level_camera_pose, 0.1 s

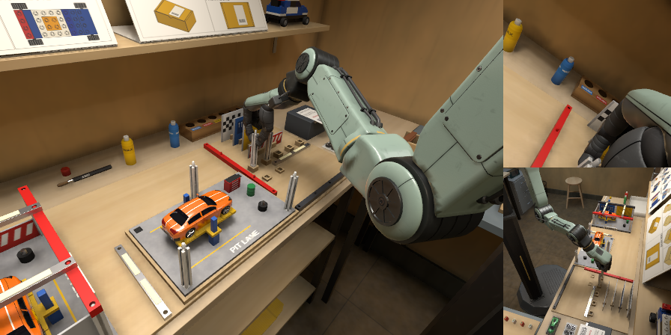R 43 377 677, -3 100 5, -66 -6 75, 0, tips 20 43 148, 21 71 149, 8 52 87, -13 49 77. Base. Camera 1292, 5 57 82, 100 -8 0
R511594419497600505434494575000t500500500i500500500m500500500r500500500 B500500500

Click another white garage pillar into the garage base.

R511592419497600504434495575000t501512497i502489497m500500496r500500497
